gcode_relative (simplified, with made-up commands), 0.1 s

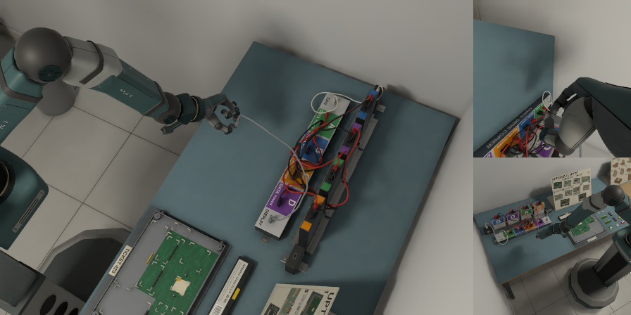R 526 -392 183, 4 -73 -68, 97 18 -14, 4, tips 18 33 107, 18 59 109, 6 45 62. Base. Camera -69 -810 1431, 36 27 -89, 47 -88 -7

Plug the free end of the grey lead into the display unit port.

G91 G1 X-22.7 Y-0.5 Z0.9 A0.7 B0.5 C-1.4 S0.0
M100 (thumb) 0.0 2.0 -1.0
M100 (index) 0.8 -1.6 -1.7
